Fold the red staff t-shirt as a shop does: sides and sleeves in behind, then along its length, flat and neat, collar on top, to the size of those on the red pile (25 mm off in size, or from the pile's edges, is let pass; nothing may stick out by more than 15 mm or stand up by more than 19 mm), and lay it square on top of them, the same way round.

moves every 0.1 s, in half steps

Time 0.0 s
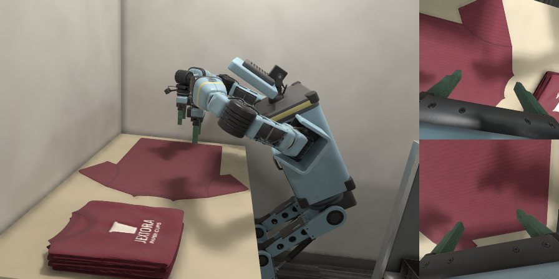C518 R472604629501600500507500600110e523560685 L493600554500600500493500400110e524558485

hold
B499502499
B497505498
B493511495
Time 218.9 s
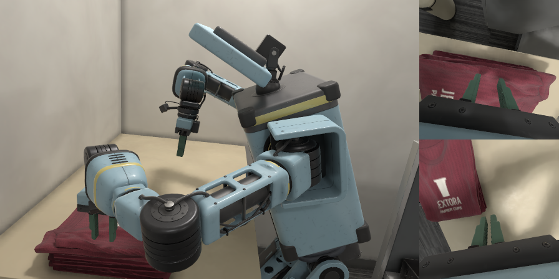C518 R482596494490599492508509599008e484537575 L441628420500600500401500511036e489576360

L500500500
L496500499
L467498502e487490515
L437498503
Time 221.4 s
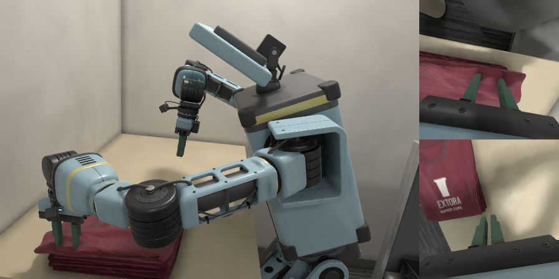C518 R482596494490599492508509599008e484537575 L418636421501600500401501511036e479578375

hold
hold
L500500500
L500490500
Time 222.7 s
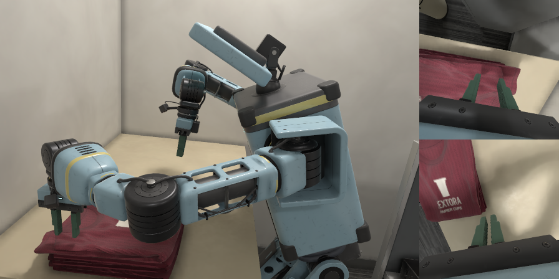C518 R482596494490599492508509599008e484537575 L418628421501600500401501512036e479574374

L500464486500512500500
L501456481500518500500
L500444478500522500500
L501440477500522500500
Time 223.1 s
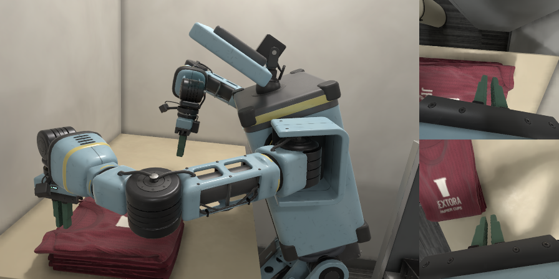C518 R482596494490599492508509599008e484537575 L418618417500600500403500524010e480570372

L501436477500524500500
L503436475500524500500
L503438475500524500500
L501440474500524500500
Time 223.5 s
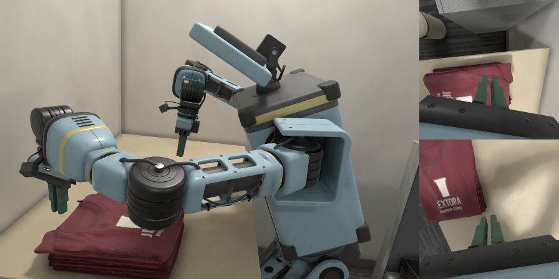C518 R482596494490599492508509599008e484537575 L418604412500600500409500541010e481563369

L501442477500522500500
L501448481500520500500e503466495
L500460486500516500500e502468497
L501472488500510500500e501476498
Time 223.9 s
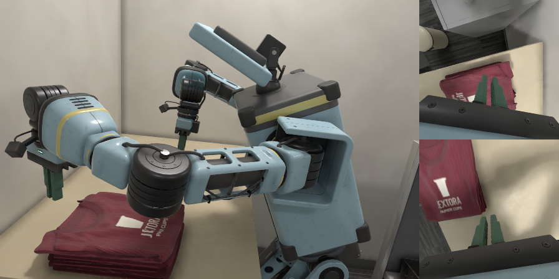C518 R482596494490599492508509599008e484537575 L418594408500600500415500553010e482557368

L500486493
L499494497500502500500
L500502500
hold
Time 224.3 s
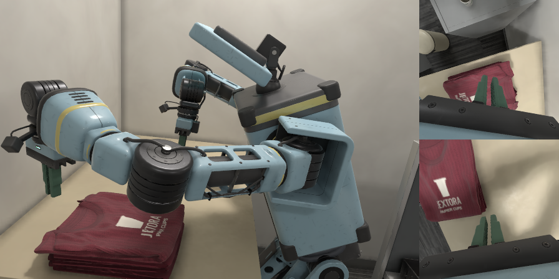C518 R482596494490599492508509599008e484537575 L418591406500600500417500556010e482555368

hold
hold
R502514487501500498527
R504532473502500497500
R505552457503500495500
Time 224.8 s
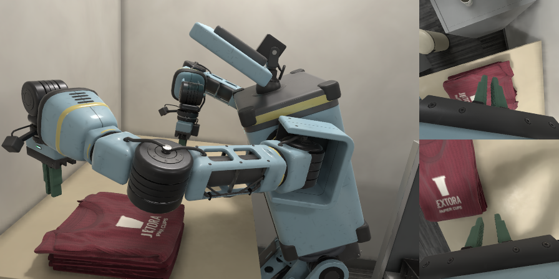C518 R482599491492599493508508599031e482538572 L418591407500600500417500556010e482555368

R506564446503500495500
R510576436505500493500e464532417
R510582432506500492500
R511580435506500495500
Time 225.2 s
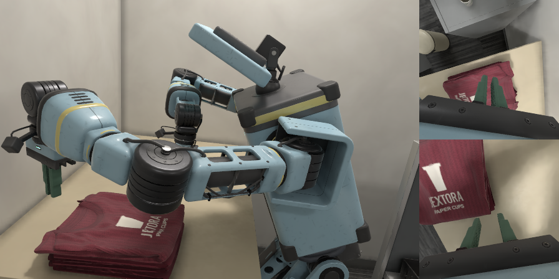C518 R484613480496600496508504600035e475545555 L418591407500600500417500556010e482556368

R509570441505500496500
R507554454503500495500
R505544467
R502544482
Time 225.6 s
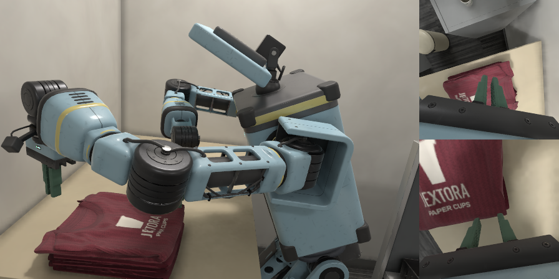C518 R486628468500600500508500600035e472554541 L418591406500600500417500556010e482556368

R499548494
R498544499
R500536500
R500520500
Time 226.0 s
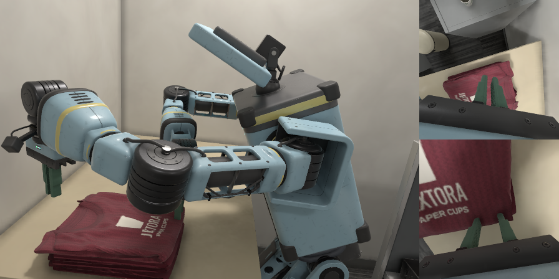C518 R486637467500600500508500600035e471559540 L418591407500600500417500556010e482556368

R500506500
R500490500
R499476502
R499460502e502470504
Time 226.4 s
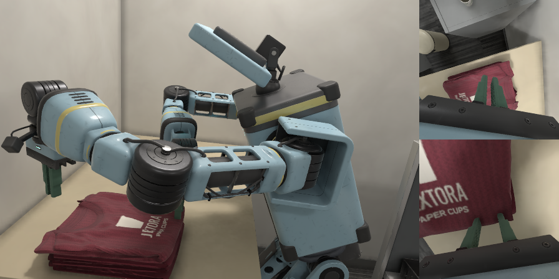C518 R486635467500600500508500600035e471558540 L418591406500600500417500556010e482556368

R502450504
R502466521
R503492538
R501522530
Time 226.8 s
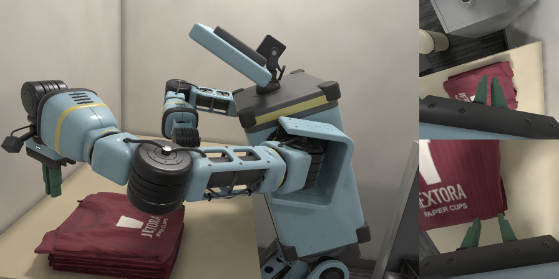C518 R486629471500600500508500600035e472553545 L418591406500600500417500556010e482556368

R500542510
R500546500
R499536497
R500520500
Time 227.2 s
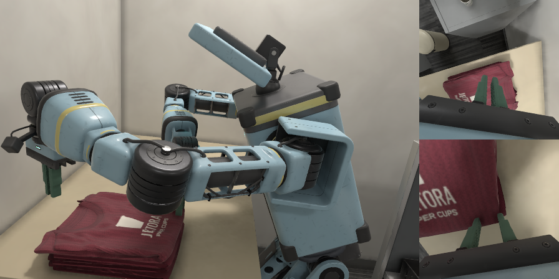C518 R486637473500600500508500600035e472559545 L418591406500600500417500556010e482556368

R500506500
R500490500
R500474500
R500458500
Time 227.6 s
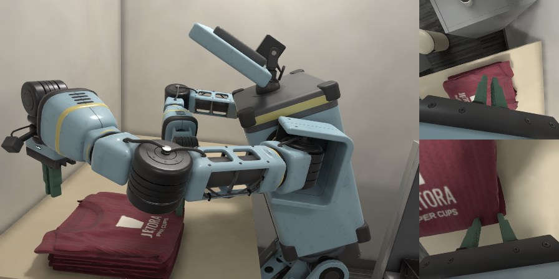C518 R486635473500600500508500600035e472558545 L418591406500600500417500556010e482556368

R500452500
R500466500500506500500
R496488502501514498500
R493498503501522498500e501494503
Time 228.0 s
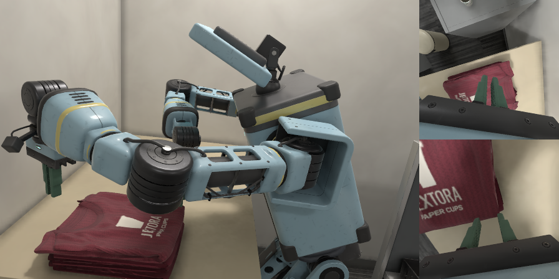C518 R486628473500600500513500599035e472554546 L418591407500600500417500556010e482556368

R493500503500528500500
R492500504500534500500
R492502504500538500500
R491500503500538500500
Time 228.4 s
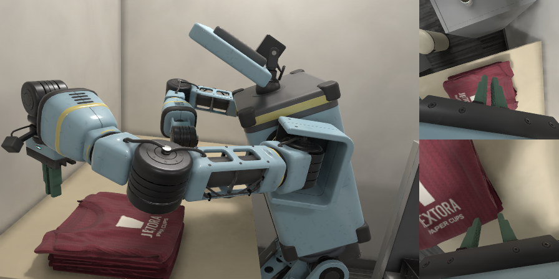C518 R485628473500600500533500594035e472553547 L418591406500600500417500556010e482556368

R491500503500540500500
R491500503500540500500
R491500503499538502500
R491500503497538501500e502494504
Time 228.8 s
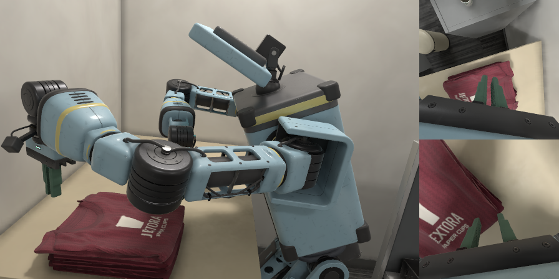C518 R483628474500600500559500581035e472554548 L418591407500600500417500556010e482556368

R491500503498540499500
R489500505500538500500
R491502506500538500500
R492500504500538500500
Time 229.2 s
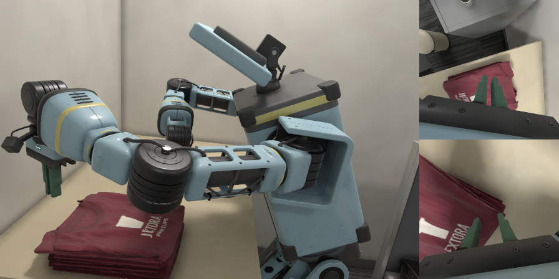C518 R480628475500600500582500558035e472553549 L418591406500600500417500556010e482555368

R492500504500536500500
R494500501500522500500
R497500501500508500500
hold
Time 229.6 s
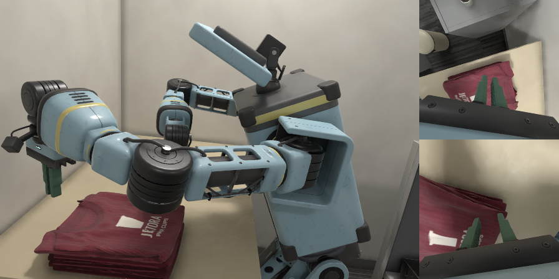C518 R479628475500600500591500543035e473553550 L418591407500600500417500556010e482555368

R500500500500500500500
R500500500500502500500
R496500502500516500500
R492500504500532500500
R491500503500538500500
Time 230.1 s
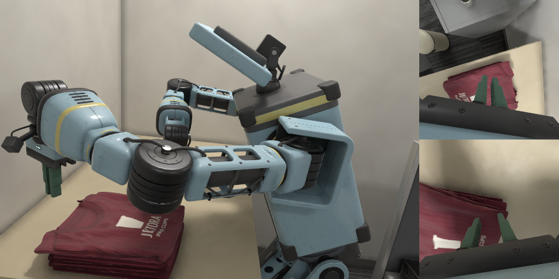C518 R478628476500600500595500531035e473554551 L418591406500600500417500556010e482555368

R491500503500540500500
R491500503500540500500e501494503
R491500503500538500500
R492500504500534500500
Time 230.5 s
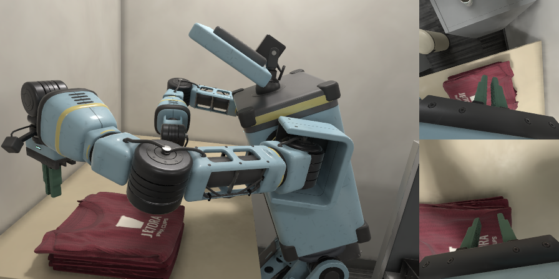C518 R476628477500600500600500503035e473553551 L418591407500600500417500556010e482556368

R492500504500532500500
R493500503500526500500
R496504502500518500500
R497522501
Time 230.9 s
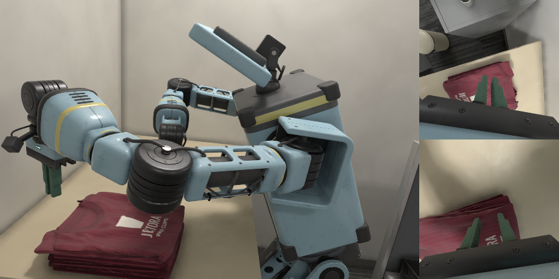C518 R475628477500600500599500484035e473553552 L418591407500600500417500556010e482556368

R500542500500502500500
R500546500
R500536500
R500520500
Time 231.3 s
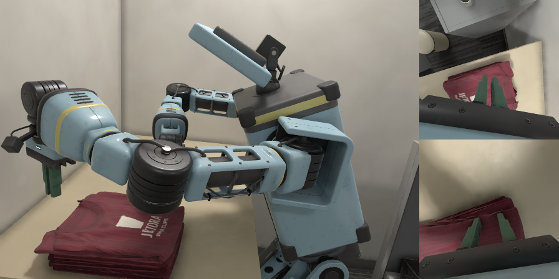C518 R475637477501600500598500482035e472558551 L418591407500600500417500556010e482556368

hold
R500490500
R500476500
R500460500
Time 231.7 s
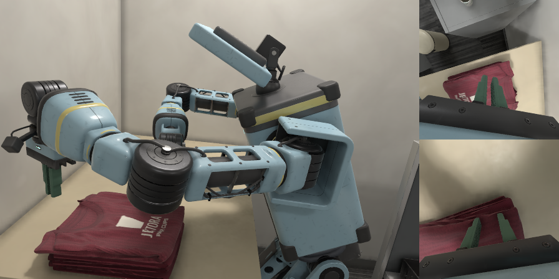C518 R475635477500600500598500482035e472558551 L418591407500600500417500556010e482556368

R497450501e504466505
R479466502e504474505
R461490507
R469524506
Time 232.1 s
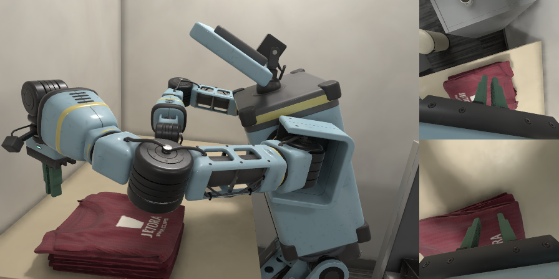C518 R472628478500600500598500482035e473553552 L418591406500600500417500556010e482555368

R489542502
R498546499
R500536500
R500520500
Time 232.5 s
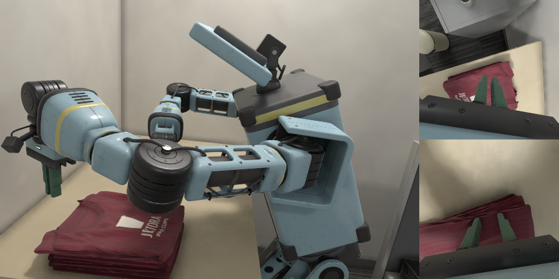C518 R469637478500600500598500482035e472558552 L418591406500600500417500556010e482555368

R500506500
R500490500
R500474500
R500458500
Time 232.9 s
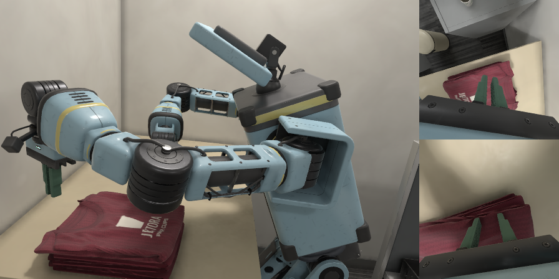C518 R469635478500600500598500482035e473557552 L418591407500600500417500556010e482555368

R494452501
R468468505
R437488510
R423498513
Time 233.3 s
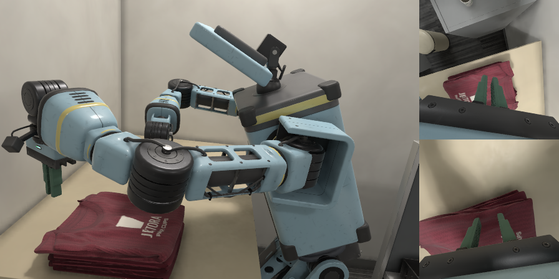C518 R462628479500600500598500482035e473554553 L418591406500600500417500556010e482555368

R426504512
R454522507e497512493
R484542501e497518493
R498544499e497522493
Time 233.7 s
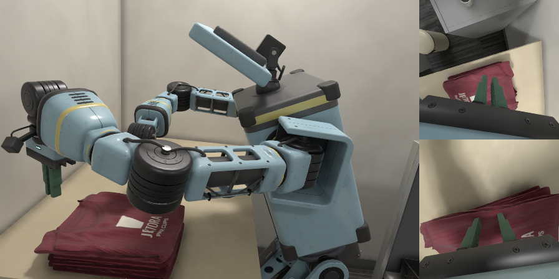C518 R452631481501600500598499482035e473558552 L418591407500600500417500556010e482556368

R500534500e499518497
R500522500e500510500
R500506500
R502490501
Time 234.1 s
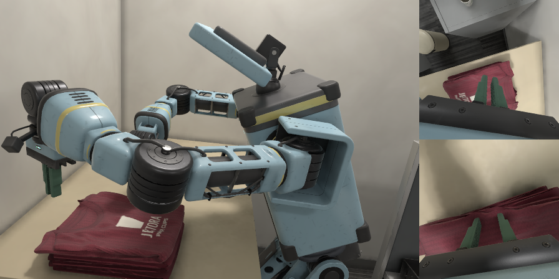C518 R452637481500600500598500482035e472560552 L418591407500600500417500556010e482556368

R500474500
R500458500
R497452501
R479466505
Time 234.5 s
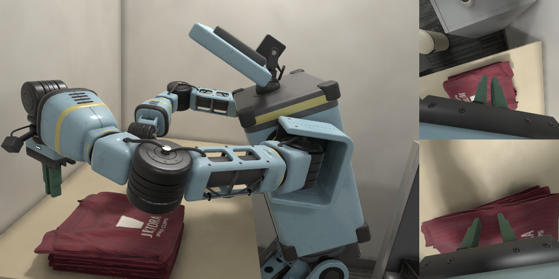C518 R452630481500600500598500482035e473556553 L418591407500600500417500556010e482555368

R463488508
R468500507
hold
hold
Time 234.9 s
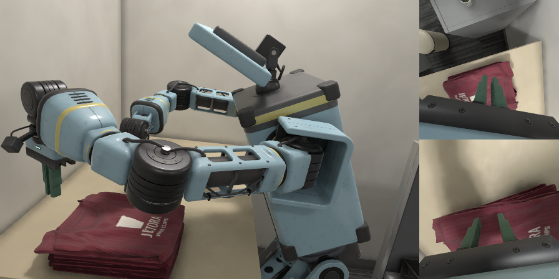C518 R446628482500600500598500482035e473556552 L418591407500600500417500556010e482556368

hold
hold
R500522500
R500542500
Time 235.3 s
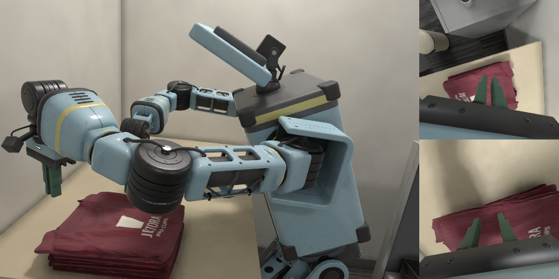C518 R446630482500600500598500482035e473557552 L418591407500600500417500556010e482555368

R500546500
R498536499
R500522500
R500504500
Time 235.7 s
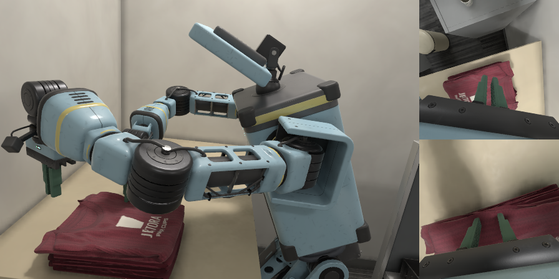C518 R446637482500600500598500482035e472561551 L418591407500600500417500556010e482556368

R500488500
R500474500
R500460500
R500454500
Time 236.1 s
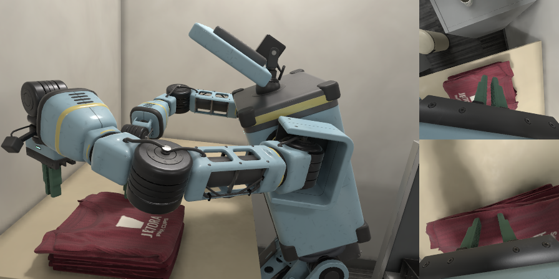C518 R446634482500600500598500482035e472558552 L418591407500600500417500556010e482556368

R500470500
R500488500
hold
R500500500
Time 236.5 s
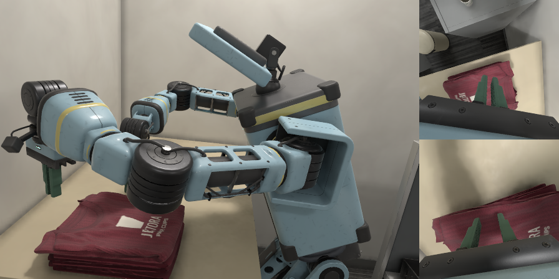C518 R446628482500600500598500482035e473556553 L418591407500600500417500556010e482556368

hold
R497500501
R486500503
R472502505500498500500
R454502507500496500500e500498490
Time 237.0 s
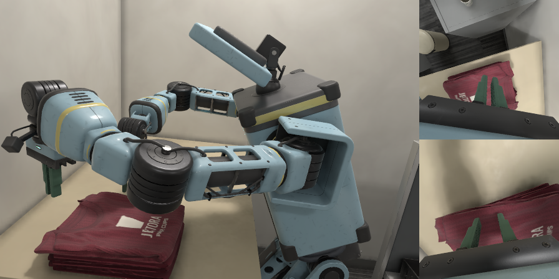C518 R443628483500600500598500483035e473557552 L418591407500600500417500556010e482555368

R439502511500496500500
R433500512500496500500
R438502513500496500500
R449500511499496502500
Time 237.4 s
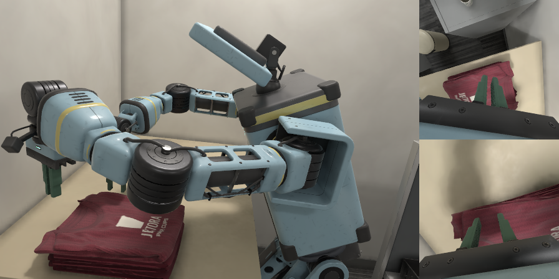C518 R430629485501600500599499486035e472558548 L418591406500600500417500556010e482555368

R464504507
R482518502
R493532500
R498536499
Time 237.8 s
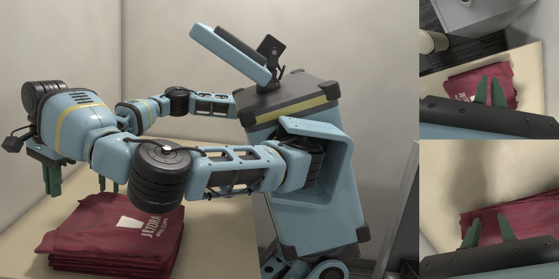C518 R425632486500600500599500487035e472561545 L418591406500600500417500556010e482555368

R500530500
R500520500
R500514500
hold
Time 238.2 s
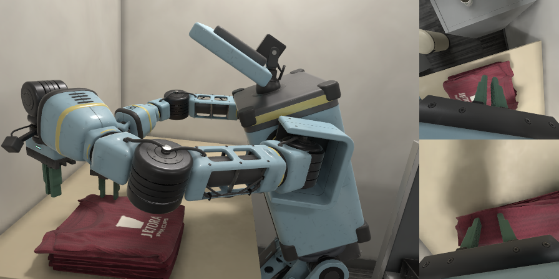C518 R425637486500600500599500487035e472564545 L418591407500600500417500556010e482555368

hold
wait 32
R499502497
hold
R500502493
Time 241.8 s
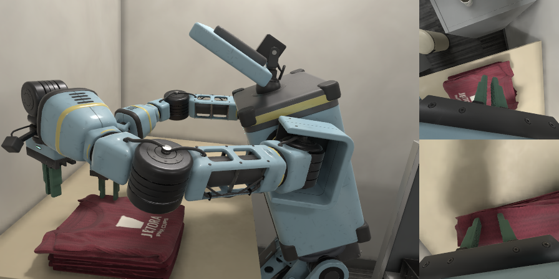C518 R425637485500600500599500487035e472564544 L418591407500600500417500556010e482555368

R500502490
R498502489
R498502489
R500500490
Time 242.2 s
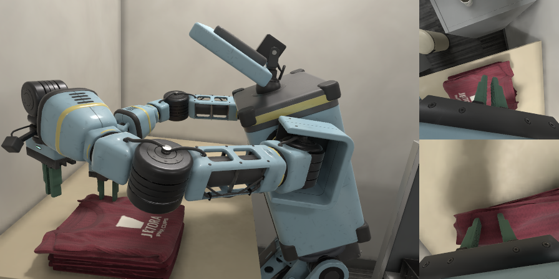C518 R425637484500600500599500487035e471564542 L418591407500600500417500556010e482555368

R500500493
hold
hold
R500502500
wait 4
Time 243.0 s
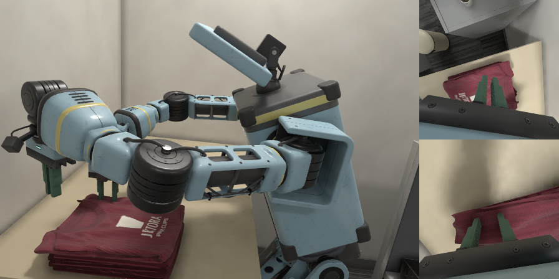C518 R425637483500600500599500487035e471564542 L418591407500600500417500556010e482555368

R500496500
R500488500
R500478500
R500470500
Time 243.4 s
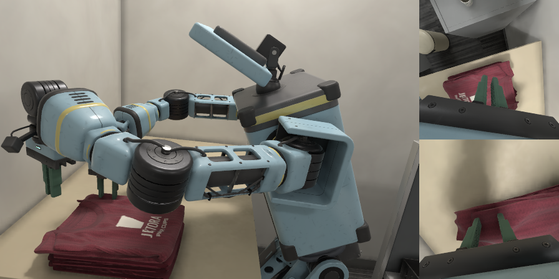C518 R425634483500600500599500487035e471563542 L418591406500600500417500556010e482555368

R500462500
R500456500
R500464500
R500474500
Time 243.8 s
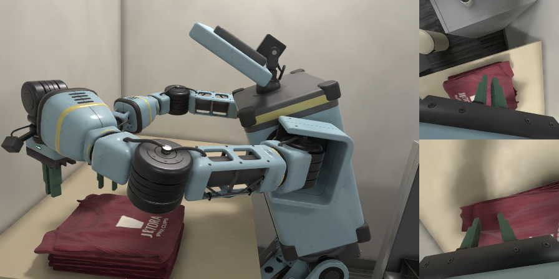C518 R425627483500600500599500487035e471559543 L418591407500600500417500556010e482555368

hold
hold
R500500500
hold
R501498498500498500474
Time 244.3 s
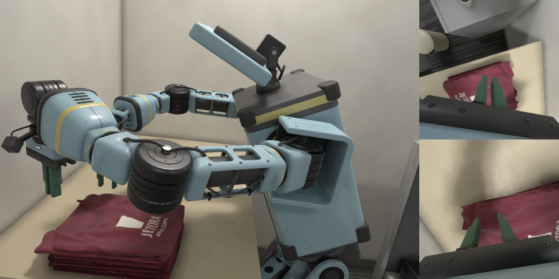C518 R425625483500600500599500487035e472558543 L418591407500600500417500556010e482555368

R504492501500494500500 L501500498500504500500
R509482504500488500500 L502500497500508500500
R517472507499480502500 L505500493500512500500
R522464507499474502500 L506500492500516500500
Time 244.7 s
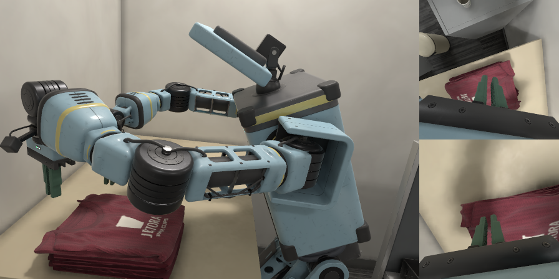C518 R427621483499600499600501496009e472556546 L419591406500600500421500561010e483555367

R525458510501470503500 L506498492500518500500
R529454510501466503500 L507498490500520500500
R532456510498466503500 L507498490500522500500
R534460511499466502500 L507500490500522500500
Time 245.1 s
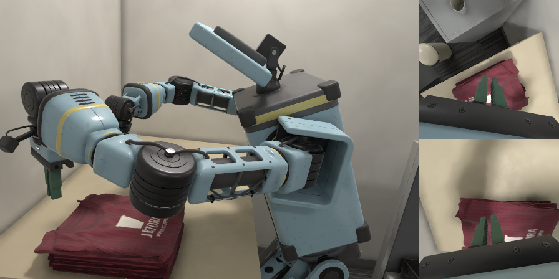C518 R433612485497600498598503520009e473550553 L420591404500600500430500572010e484556365

R535466512499466502500 L507500490500522500500
R536472510499466502500e512478532 L507500490500522500500
R536474510498464503500 L507498490500522500500
R539476510499464504500 L507498490500522500500
